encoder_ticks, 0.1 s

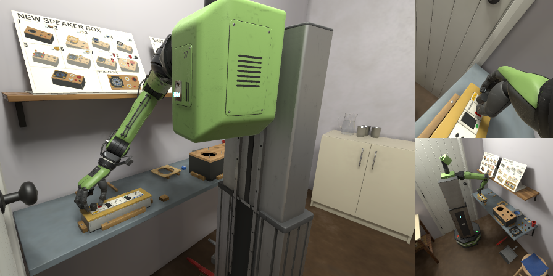R joints -55 75 105 -3 59, 288 -404 836, 5 0 -100, 94 33 5, 29, tips 15 25 124, 23 69 125, 6 69 125, -10 40 66. Torso joints 782. Base. Camera 311 381 1271, -52 -82 -25, -85 53 3
1423,2897,3243,2015,2717,29,15,25,124,23,69,125,6,69,125,-10,40,66,782,0,0,2048

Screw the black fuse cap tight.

1423,2897,3244,2013,2719,21,15,31,124,23,62,125,6,63,125,-10,40,66,782,0,0,2048
